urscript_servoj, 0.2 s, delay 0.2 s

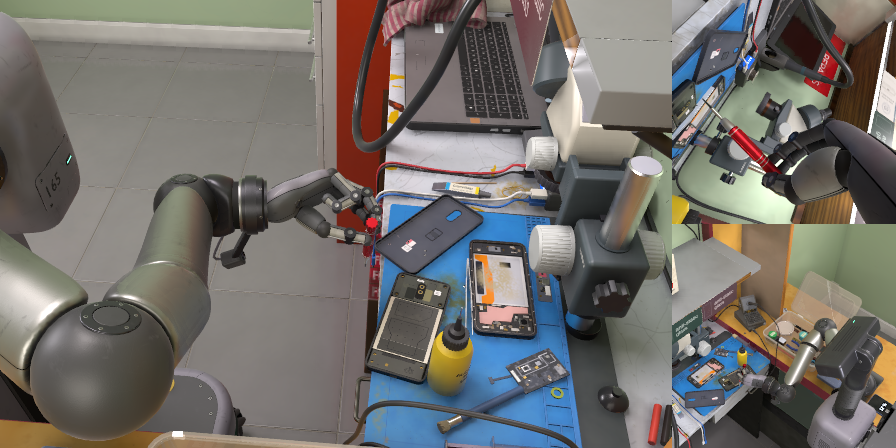R joints 95 37 62 137 -13 92 -140, 478 -23 145, 87 -42 -25, 48 84 26, 6, tips 13 29 104, 20 47 105, 5 47 104, -9 37 47. Torso joints 663. Camera 487 -531 654, -6 71 -70, 100 9 0
servoj([1.6526, 0.6378, 1.0837, 2.3897, -0.2290, 1.6000, -2.4357])
rq_move(237)
set_thumb([0.013, 0.029, 0.104])
set_index([0.020, 0.047, 0.105])
set_middle([0.005, 0.047, 0.104])
set_ring([-0.009, 0.037, 0.047])
set_torso([0.663])

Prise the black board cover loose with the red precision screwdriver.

servoj([1.5665, 0.7839, 1.1526, 2.4584, -0.2793, 1.6057, -2.1700])
rq_move(255)
set_thumb([0.014, 0.046, 0.098])
set_index([0.019, 0.040, 0.102])
set_middle([0.005, 0.039, 0.101])
set_torso([0.662])
